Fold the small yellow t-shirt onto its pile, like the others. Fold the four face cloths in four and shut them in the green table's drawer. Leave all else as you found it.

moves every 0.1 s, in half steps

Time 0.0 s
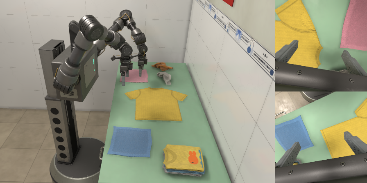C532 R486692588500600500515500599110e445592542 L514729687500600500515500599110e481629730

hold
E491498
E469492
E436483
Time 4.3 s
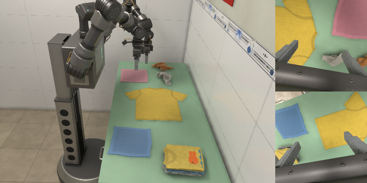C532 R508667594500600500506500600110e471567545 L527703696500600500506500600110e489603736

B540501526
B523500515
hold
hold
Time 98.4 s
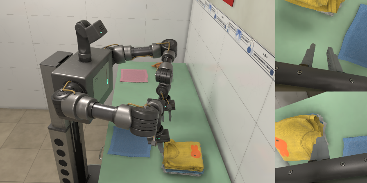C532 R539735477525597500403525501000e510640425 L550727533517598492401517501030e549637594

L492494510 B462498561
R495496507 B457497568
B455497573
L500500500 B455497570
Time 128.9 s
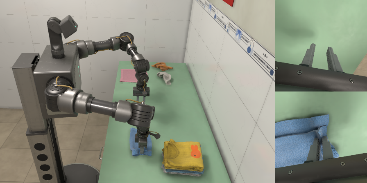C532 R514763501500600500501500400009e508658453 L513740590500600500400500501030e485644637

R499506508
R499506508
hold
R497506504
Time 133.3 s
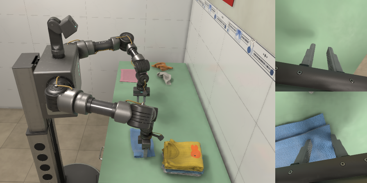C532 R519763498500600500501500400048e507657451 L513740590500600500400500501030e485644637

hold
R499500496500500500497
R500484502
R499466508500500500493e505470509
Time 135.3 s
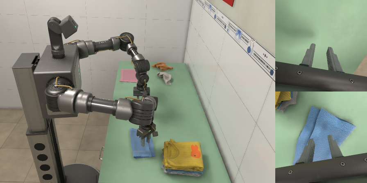C532 R519753507500600500429500430034e509655455 L513740590500600500400500501030e485644637

R500498512500542500500
R500496512500542500500
R502496512500542500500
R503496510500540500497
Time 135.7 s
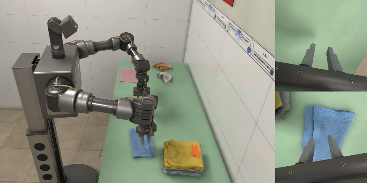C532 R520752510500600500411500455034e509656457 L513740590500600500400500501030e485644637

R501498510500540500500
R500498512500540500500
R500498514500542500500
R500498512500538500500
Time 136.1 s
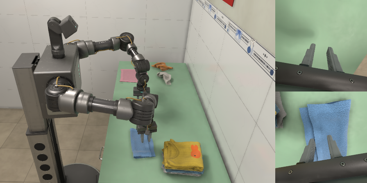C532 R520752512500600500402500481031e509657458 L513740590500600500400500501030e485644637

R501498508500526500500
hold
hold
hold
hold
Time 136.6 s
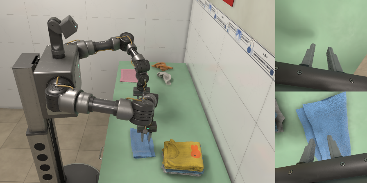C532 R520752513500600500400500492031e509658459 L513740590500600500400500501030e485644637

R503516496500498500497
R505534495500496500500
R507546493500494500500
R509546493e499524508
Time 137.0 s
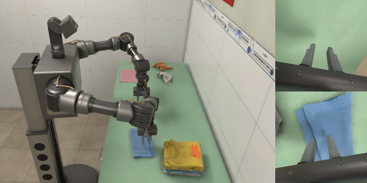C532 R521758512499600500401500489028e509661459 L513740590500600500400500501030e485644637

R505534495
R500522498
R500514502
R500512502
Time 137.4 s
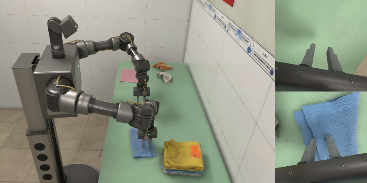C532 R522762512500600500401500489028e508664460 L513740590500600500400500501030e485644637

R500512500
R500512500
hold
R498506500500498500494
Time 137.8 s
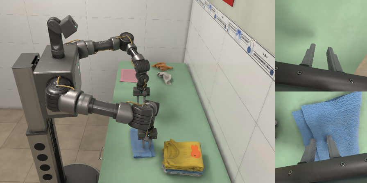C532 R522763512500600500401500489028e508665460 L513740590500600500400500501030e485644637

hold
R494506499500500500490
R492504499500500500492
R492506499500500500491
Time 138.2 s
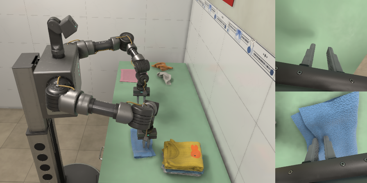C532 R521763512500600501401500488012e508665460 L513740590500600500400500501030e485644637

R492506499
R492506499500500500494
R490506499500500500494
R492506499
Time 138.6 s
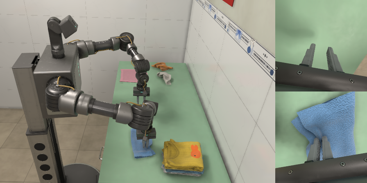C532 R520763512501600501401501488008e508665459 L513740590500600500400500501030e485644637

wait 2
R496506497
hold
R498498498
R500490498
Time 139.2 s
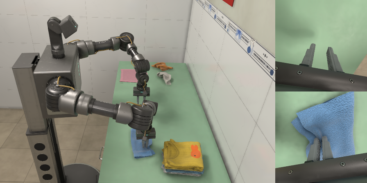C532 R519763511500600501401500488008e508665459 L513740590500600500400500501030e485644637

R502482498
R502478498
R502474500
R504476501
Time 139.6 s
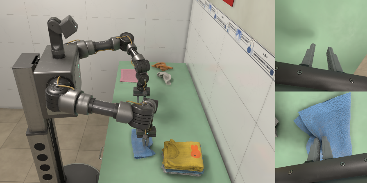C532 R520759511500600501401500488008e508663458 L513740590500600500400500501030e485644637

R508484501
R510496501
R512504502
R512506502
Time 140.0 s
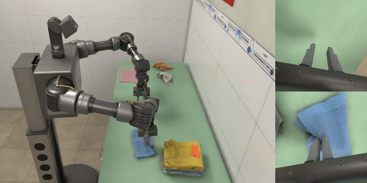C532 R522758512500600501401500488008e509662459 L513740590500600500400500501030e485644637

R512506502
R512506502
R510508501
R510512501
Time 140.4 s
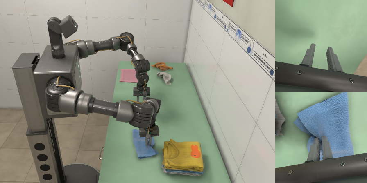C532 R524759512500600501401500488008e509662460 L513740590500600500400500501030e485644637

R508514501
R508514501
R506508501
hold
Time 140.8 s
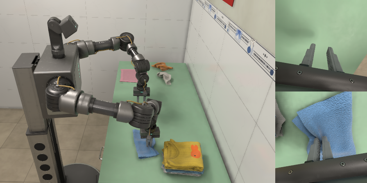C532 R525762512500600501401500488008e509664461 L513740590500600500400500501030e485644637

hold
R500500500
hold
R500502500
R498506500
R496510499
R494512499
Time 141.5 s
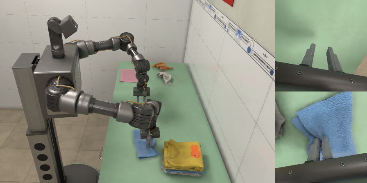C532 R525762512500600501401500488008e508665461 L513740590500600500400500501030e485644637

R494510499500500500505
R492508499
R492508501500500502509
R490508501
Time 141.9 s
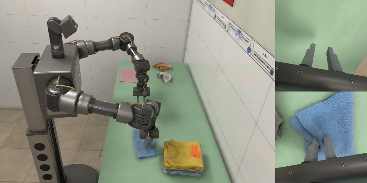C532 R524763512500600500401500488017e508665461 L513740590500600500400500501030e485644637

R492504499500500500509
R490504499500500500500
R492504499500500500509
R490504499
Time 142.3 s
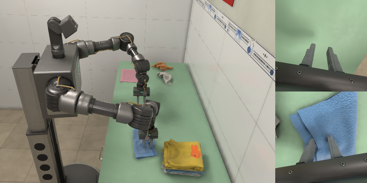C532 R523763512500600500401500488034e508666460 L513740590500600500400500501030e485644637

hold
hold
R496492499
R492472499e503476494
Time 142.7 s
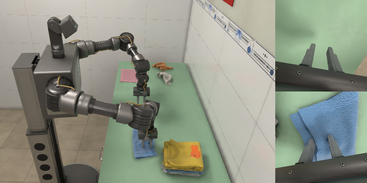C532 R522763512500600500401500488034e508665460 L513740590500600500400500501030e485644637

R490452501e505462495
R490442499
R480440499
R462446497
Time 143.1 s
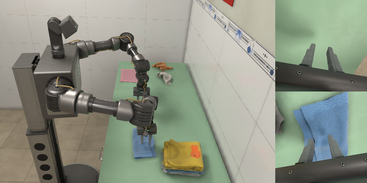C532 R520753512500600501401500489034e509658458 L513740590500600500400500501030e485644637

R446450497e501460490
R440452496e501446492
R438452494e499448496 Le500500502
R436452495e499452496
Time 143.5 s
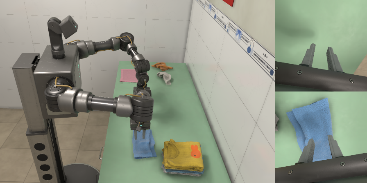C532 R509744511501600500401501488034e509650456 L513740590500600500400500501030e485644637

R450462495e498460500
R472478496e498478502
Re500490500
hold
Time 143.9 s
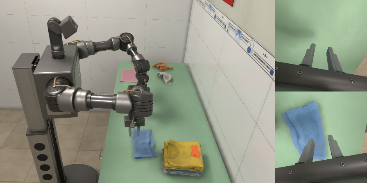C532 R502739510500600500401500488034e508645455 L513740590500600500400500501030e485644637

hold
hold
B500500497
B500500492
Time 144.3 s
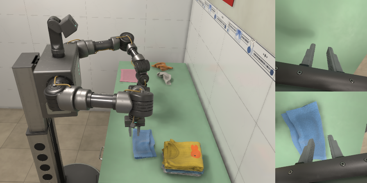C532 R502739510500600500401500488034e508644455 L513740590500600500400500501030e485644637

R500500500 B500500485
B500500480
B500500474
L500500498 B500500468
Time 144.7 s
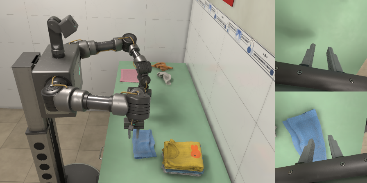C532 R501739504500600500400500494034e504644449 L516740583500600500400500506030e491644632

B500500462
B500500457
R498500498 B499500453
B499500447
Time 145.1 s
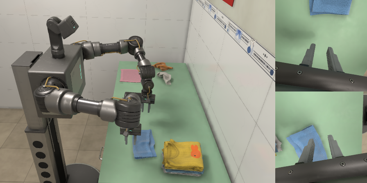C532 R497739491500600500400500506034e493644436 L521741568500600500402500518030e502644619

R498500498 L498498498 B499500442
B500500437
B500500433
B500500431
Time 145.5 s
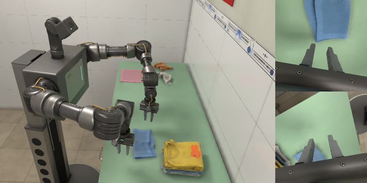C532 R488739475500600500402500521034e474644419 L525740547500600500406500533030e515644597

B499500427
L500500500 B499500423
B499500419
B499500417
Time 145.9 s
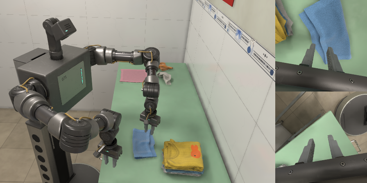C532 R473739455500600500409500542034e447644403 L524740518500600500415500552030e526644568

R499500498 B499500416
B500500413
L498498501 B500500411
B499500409
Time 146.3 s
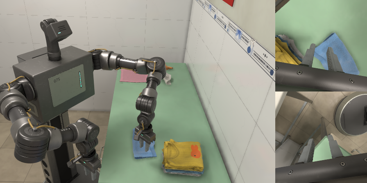C532 R448739435500600500424500565034e412644393 L515740481500600500432500574030e530644533

B499499410
B499499410
B499499409
L500500500 B499499409
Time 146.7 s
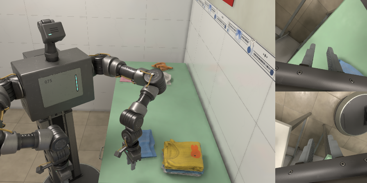C532 R421739423500600500443500582034e375644392 L497740451500600500454500589030e525644498

B499499409
B499499412
B499499414
B500499416
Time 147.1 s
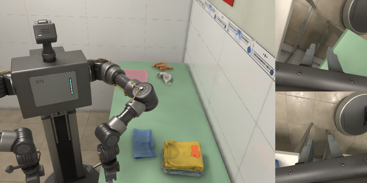C532 R391739418500600500466500594034e340644400 L472740426500600500478500597030e511644464

B499499418
B499499422
B499499424
B499499427
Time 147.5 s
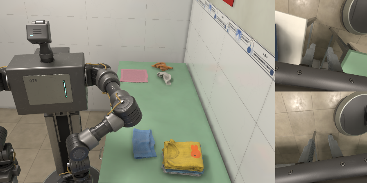C532 R365739421500600500488500599034e310644415 L445740410500600500501500600030e491644438

B499499434
L502500502 B499499437
B499499441
B499499446
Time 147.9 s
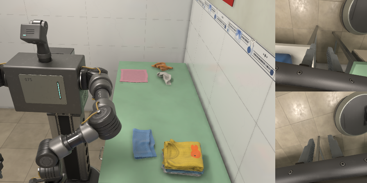C532 R344739427501600500507500600034e290644431 L421740402500600500519500598030e472644421

B499499450
B499499456
R502500500 L502500500 B499499461
B500499467
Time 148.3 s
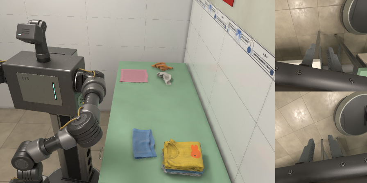C532 R331739434501600500520500598034e277644446 L403740399500600500532500595030e456644411

B500499472
L502500500 B500499479
B499499484
R502498500 B499499490
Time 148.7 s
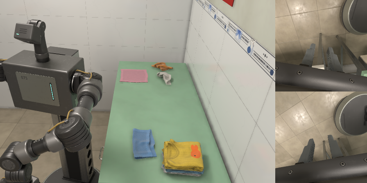C532 R325739438500600500526500597034e271644453 L395740398500600500538500593030e448644407

hold
B494499499
L502500499 B485499500
B473499497
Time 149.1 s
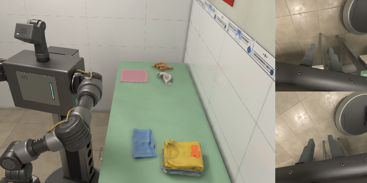C532 R325740440501600500526500597034e273644455 L396741400500600500537500593030e450644410

B463499491
B453500488
B445501487
B438501487
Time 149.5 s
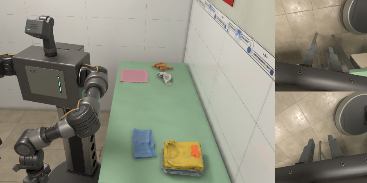C532 R330739458500600500526500597034e277644472 L401740419500600500537500593030e455644428

B433501489
B431502490
B428502490
B429502492
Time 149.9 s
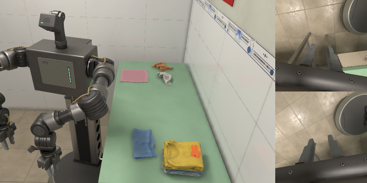C532 R336739486500600500527500596034e283644502 L406741446500600500538500592030e460644455

B434502495
B439502495
B444502497
B451502499
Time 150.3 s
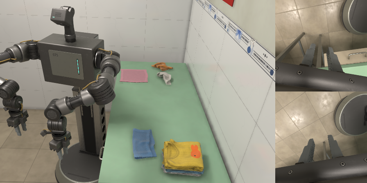C532 R341739512500600500528500596034e289644528 L411740471500600500539500592030e465644479

B460502500
B471502501
B483502502
B494502505
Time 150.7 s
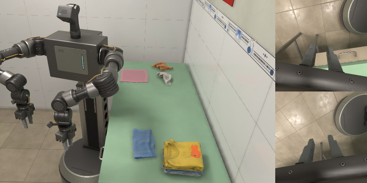C532 R344739526500600499528501596034e291644541 L414740485500600499540501592030e468644491

B500502509
B501502517
B500502526
R503498503 B500502536
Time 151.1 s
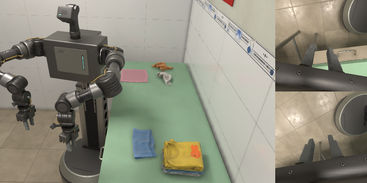C532 R347739523501600500525500597034e295644536 L418741484500600500537500593030e473644494

R504498501 L505498503 B500502545
B500502554
B500502561
R502500500 L502500500 B500502567
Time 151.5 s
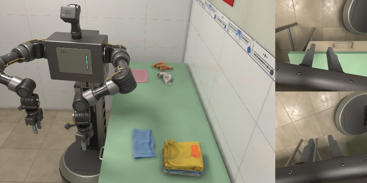C532 R364739514500600500510500600034e309644519 L440741487500600500522500598030e491644504

B500502574
B499502578
B499502582
R502500500 L502500500 B499502585
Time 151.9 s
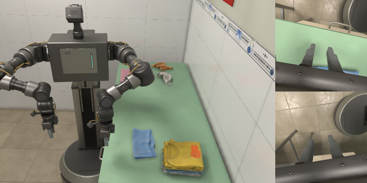C532 R385739507500600500491500600034e334644499 L464740494500600500503500600030e515644525

B500502587
B500502586
B499502584
B499502581
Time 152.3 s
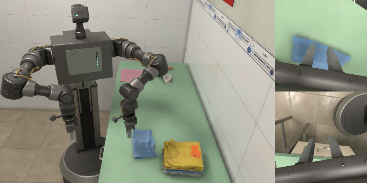C532 R417739503500600500463500593034e366644484 L497741514500600500475500597030e535644553

B499502577
L497498501 B499502573
B499503566
B499503559
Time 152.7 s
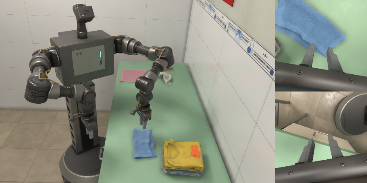C532 R441739507500600500445500583034e395644477 L517740534500600500455500589030e546644580

R497500501 B500503551
R496500499 B500503543
L498500499 B500503533
L497500497 B499503522
